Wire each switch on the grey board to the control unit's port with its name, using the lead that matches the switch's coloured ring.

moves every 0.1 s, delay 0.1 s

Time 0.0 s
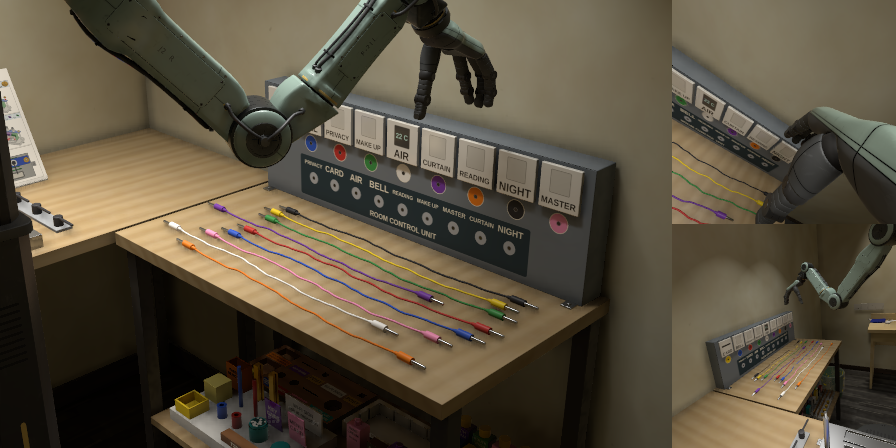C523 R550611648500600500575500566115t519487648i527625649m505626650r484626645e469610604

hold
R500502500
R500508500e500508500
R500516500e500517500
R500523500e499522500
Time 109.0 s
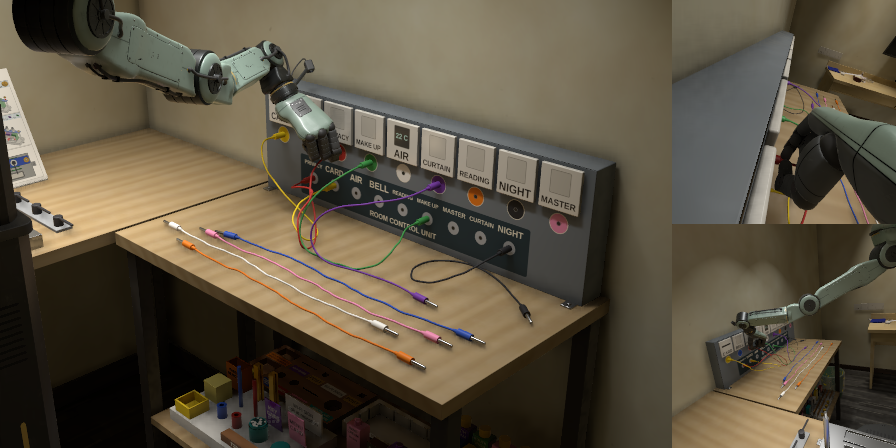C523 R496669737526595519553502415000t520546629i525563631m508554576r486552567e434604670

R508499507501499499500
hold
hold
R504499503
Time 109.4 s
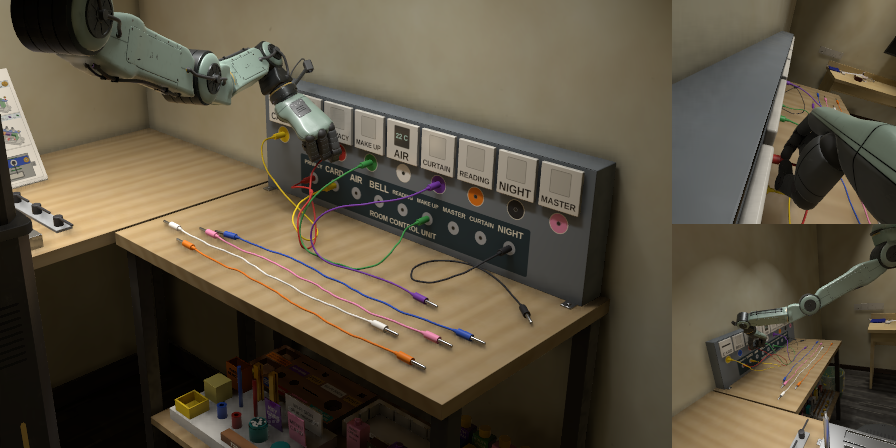C523 R496669737527594519553502416000t520546629i525564631m508554575r486552567e434605670

R499498499t503509494i502491493m500500502r500499503
R496496496t502498498i500504498m500498509r500497507
R492493492t502489501i499513499m500500509r500498507
R490488485499498500500t501488502i498515501m500499510r500499507
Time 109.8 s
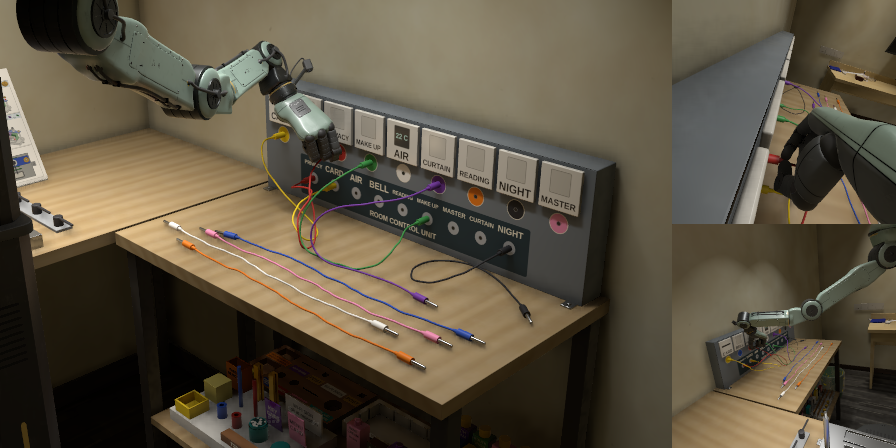C523 R495668736527594520554503416000t522543628i525568629m508553583r486549573e432613666

R491486481499497501500t500491501m500500506r500499506
R496488480498495502500t500497499i499504500m500499504
R503493476497491503500t500500499m500500502
R508497470496487504500i500499500
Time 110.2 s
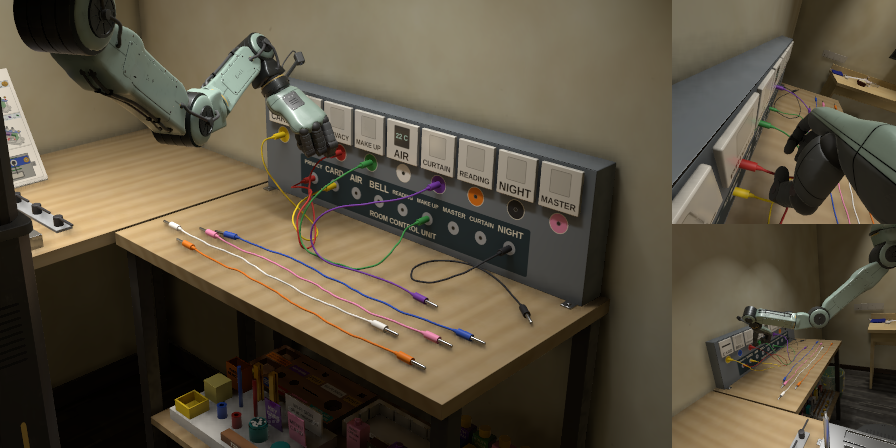C523 R492662729523595520559502420012t522534629i523579630m508552589r486548579e430622660

R510498468496486504500
R514498464494484505500
R519499459491480507500
R523500455490478507500
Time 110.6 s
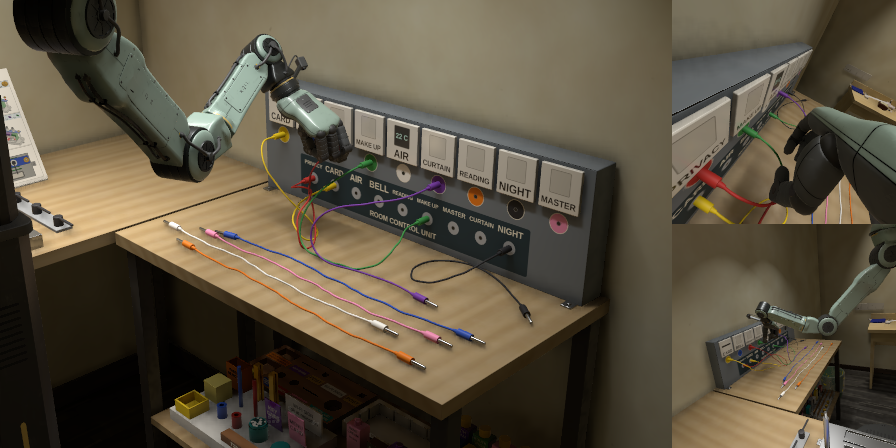C523 R498662711509598515580502439012t522534629i523578630m508552590r486548579e432636644

R525500454490476506500
R526500454489475505500
R527499454488475503500
R527500454488474502500
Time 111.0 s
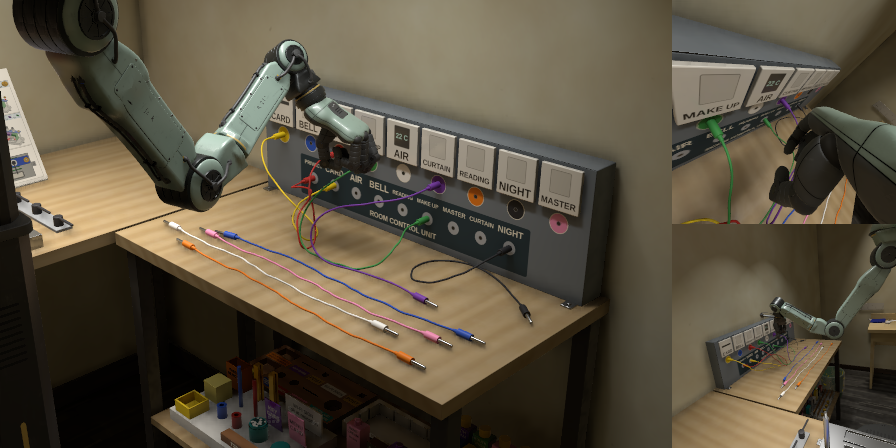C523 R508662692499600503595502468012t522534629i523578630m508552590r486548579e436642634

R527500455488474501500
R527501454487474500500
R526502454487474499500
R525507454488474497500
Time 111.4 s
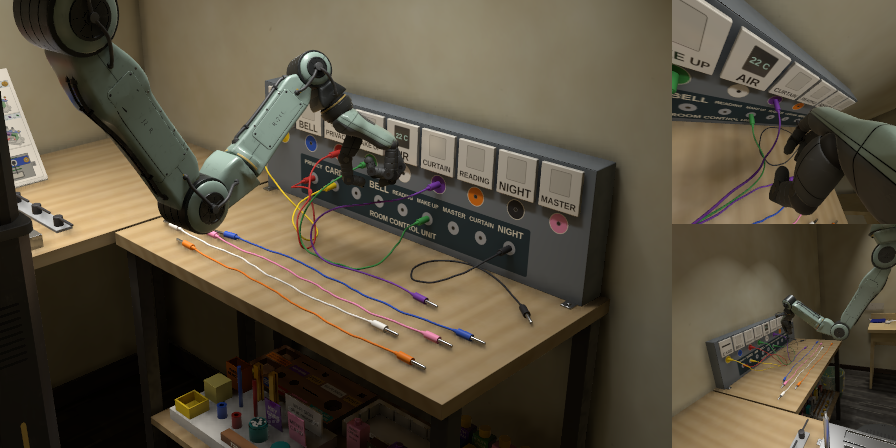C523 R520662671500599484600501507012t522534629i523578630m508552590r486548579e439647622

R524515455489475496500
R522525457489477496500
R520536462491480496500
R516542468493483495500
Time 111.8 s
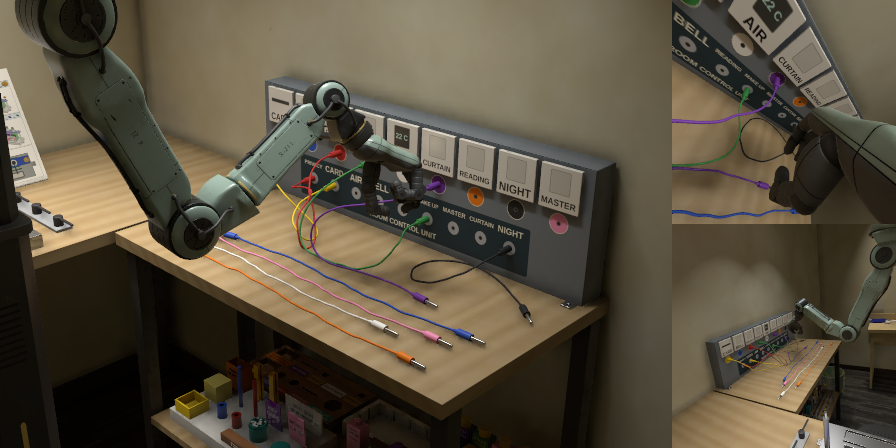C523 R532672649515594469589501546012t522534629i523578630m508552590r486548579e435654605

R512542474494486495500
R509538480496488496500
R507529486497492498500
R504519491498495498500
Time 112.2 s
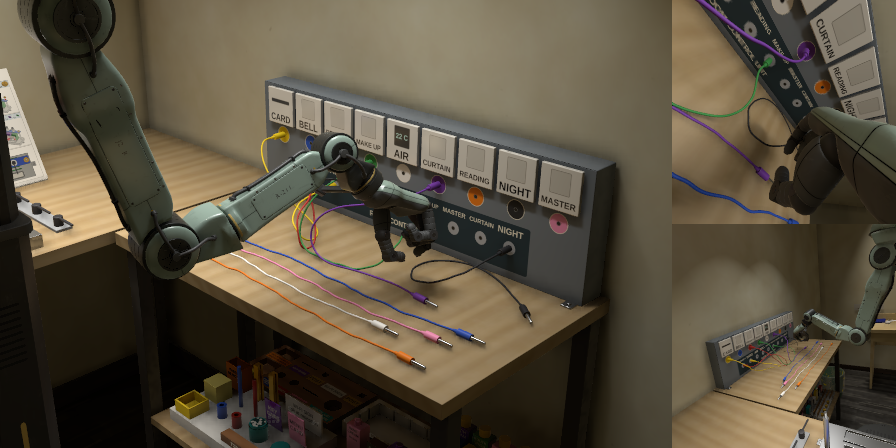C523 R537687640525591466580500560012t522534629i523578630m508552590r486548579e430657598

R502509496
R500503499
hold
hold
R501506501t500501500i500499500
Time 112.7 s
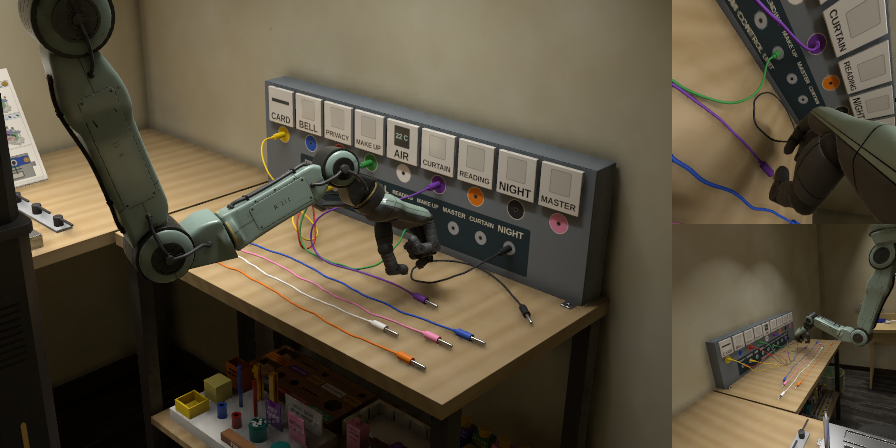C523 R538690639527590466578500562012t522534629i523578630m508552590r486548579e428658596

R501512501500499500500t501500500
R501517501t501504499i501496499m500500499r500500499
R500520500t500501500i500499500m499500500r500500501
R500518500t500501500i500499500
